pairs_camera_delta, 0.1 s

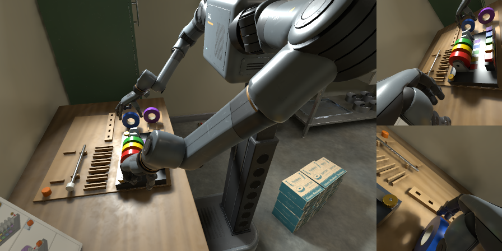R -305 -51 1114, -2 83 56, -99 7 -14, 91, tips 17 -9 123, 28 97 126, 6 101 124, -13 40 66. L -134 167 623, -2 83 56, 81 34 -47, 32, tips 17 -22 123, 26 -71 125, 6 -72 125, -13 -41 67. Base. Camera 673, 2 -83 -56

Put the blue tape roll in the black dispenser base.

R: position x=+0 y=+13 z=+8 rotation rx=-0.1 ry=+0.0 rz=+0.0 grip=-20 thumb thumb_x=+0 thumb_y=+8 thumb_z=+0 index index_x=+0 index_y=+0 index_z=-1 middle middle_x=+0 middle_y=-6 middle_z=+0 ring ring_x=+0 ring_y=+0 ring_z=+0 | L: position x=+0 y=+0 z=+0 grip=+1 thumb thumb_x=+0 thumb_y=+1 thumb_z=+0 index index_x=+0 index_y=+0 index_z=+0 middle middle_x=+0 middle_y=+0 middle_z=+0 ring ring_x=+0 ring_y=+0 ring_z=+0 | base forward=+0 left=+0 turn_left=+0.0
